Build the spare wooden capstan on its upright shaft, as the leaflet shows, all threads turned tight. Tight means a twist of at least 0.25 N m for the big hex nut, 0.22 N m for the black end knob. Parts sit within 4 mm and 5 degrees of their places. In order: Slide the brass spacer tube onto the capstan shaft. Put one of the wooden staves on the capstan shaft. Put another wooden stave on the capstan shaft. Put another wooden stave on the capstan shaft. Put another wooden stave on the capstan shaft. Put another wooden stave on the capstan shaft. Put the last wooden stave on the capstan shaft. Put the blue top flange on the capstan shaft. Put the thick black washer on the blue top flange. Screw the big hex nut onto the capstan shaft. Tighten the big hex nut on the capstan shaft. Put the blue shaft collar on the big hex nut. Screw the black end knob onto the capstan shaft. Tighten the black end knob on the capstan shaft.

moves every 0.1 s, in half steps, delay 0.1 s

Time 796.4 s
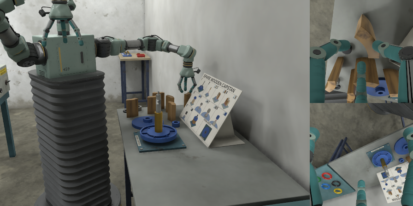C518 R407531552500600500576500566142t500418647i571541647m429541647e348500524 L554620687496600501586504449044t500532646i525485647m474486647e499551727

Li491505500m509505500
hold
hold
hold
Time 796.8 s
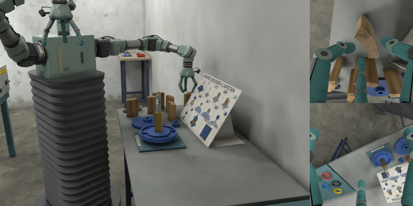C518 R407531552500600500576500566142t500418647i571541647m429541647e348500524 L554620687496600501586504449039t500545646i517490647m483491647e499551727

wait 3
L496500501499500496500
L496504501498500492500
L496516501
L498524499
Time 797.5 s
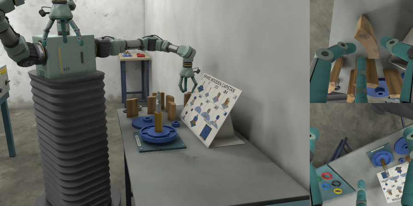C518 R407531552500600500576500566142t500418647i571541647m429541647e348500524 L554621687499600500586501449039t500545646i517490647m483491647e498550729

L499526498
L503520497
L503512497
L501506498
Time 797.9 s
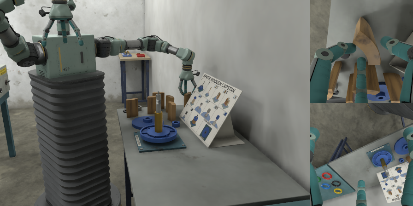C518 R407531552500600500576500566142t500418647i571541647m429541647e348500524 L554626687499600500586501449039t500545646i517490647m483491647e499551727

L499502498500500500500
hold
hold
hold
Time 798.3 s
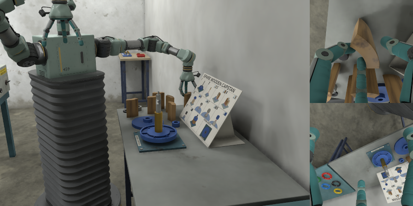C518 R407531552500600500576500566142t500418647i571541647m429541647e348500524 L555627687499600500586501449039t500545646i517490647m483491647e499551727

Lt500485501
hold
Lt500485500
Lt500490499
Lt500487498
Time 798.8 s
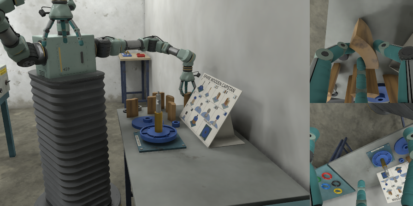C518 R407531552500600500576500566142t500418647i571541647m429541647e348500524 L555627687499600500586501449030t500530647i516490647m484490647e499551727

Lt500483497i500501499
Lt500483496i501503499m500503499
Lt500482495i501507499m500507499
Lt500483494i501512498m499511498
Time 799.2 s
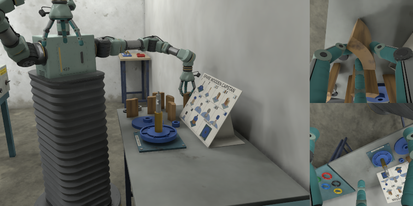C518 R407531552500600500576500566142t500418647i571541647m429541647e348500524 L555627687499600500586501449029t500524648i517486647m484486647e499551727

Lt500485492i500514497m500514497
hold
hold
hold
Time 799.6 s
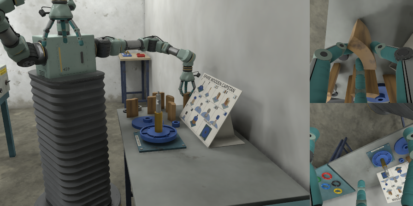C518 R407531552500600500576500566142t500418647i571541647m429541647e348500524 L555627687499600500586501449028t500526647i517488646m484488647e499551727

L498472501501498502500
L498446499501494504500
L497412497501486504500
L493390490502478506500
